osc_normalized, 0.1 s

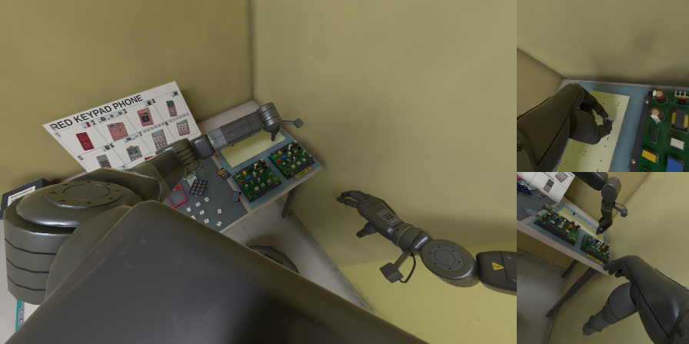R 331 -148 904, 19 23 -95, 63 72 30, 96, tips 15 -12 123, 21 106 124, 4 106 125, -13 107 122, -28 104 102. L 583 210 848, 0 0 -100, -96 -27 0, 0, tips 15 -35 124, 16 -57 125, 7 -44 69, -10 -40 61, -21 -40 55. Base. Head 26 57. Camera 60 30 1423, 48 24 -85, 44 -90 -1

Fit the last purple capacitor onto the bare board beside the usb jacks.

[0.000, 0.000, 0.000, 0.000, 0.000, 0.000, -1.00, 0.000, 0.000, 0.000, 0.000, 0.000, 0.000, 0.000, 0.000, 0.000, 0.000, 0.000, 0.000, 0.000, 0.000, 0.000, -0.107, -0.050, 0.036, 0.000, 0.000, 0.000, 1.00, 0.000, 0.000, 0.000, 0.000, 0.000, 0.000, 0.000, 0.000, 0.000, 0.000, 0.000, 0.000, 0.000, 0.000, 0.000, 0.000, 0.000, 0.000, 0.000, 0.000]
